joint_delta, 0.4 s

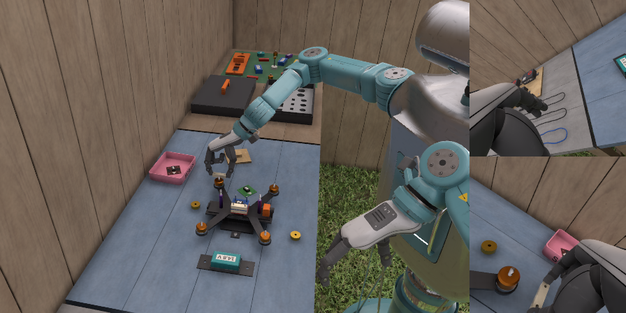R joints 85 76 -90 115 44 -56 85, 533 -373 48, 10 19 -98, 89 -45 1, 23, tips 15 20 124, 15 72 126, 6 44 65. L joints 92 50 -55 140 69 -108 78, 425 187 227, 0 0 -100, -100 0 0, 96, tips 15 12 123, 21 -106 124, 4 -106 125. Torso joints 229. Base. Camera 737 564 744, -22 -80 -55, -97 25 1

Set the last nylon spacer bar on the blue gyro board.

R591453506593543352557485t501508499i501493498m500501499
